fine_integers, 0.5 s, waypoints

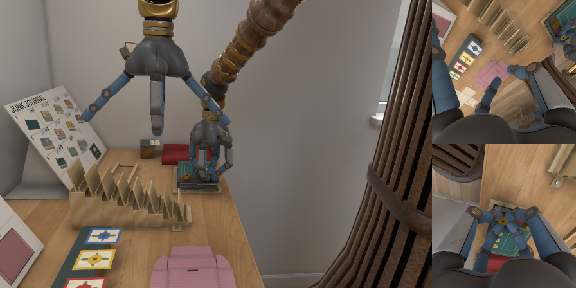R 469 -54 56, 0 0 -100, 98 -21 0, 16, tips 0 -19 177, 17 -1 175, 5 17 175, -19 6 176. L 541 201 269, 0 0 -100, 29 -96 0, 24, tips 0 22 179, 146 0 157, 0 -21 178, -146 0 158. Base. Camera 318 795 434, 15 -94 -30, -98 -18 6
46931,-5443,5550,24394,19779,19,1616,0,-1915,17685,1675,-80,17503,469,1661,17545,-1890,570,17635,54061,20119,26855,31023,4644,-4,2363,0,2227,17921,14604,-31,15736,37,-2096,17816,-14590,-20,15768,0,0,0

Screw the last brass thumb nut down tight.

46943,-5546,5676,26741,16454,-16,222,0,-994,17158,875,420,17003,-470,634,16889,-636,-671,16901,54052,20111,26868,31022,4643,-6,2417,0,2292,17900,14596,12,15752,37,-2134,17834,-14654,-21,15753,0,-3,-2
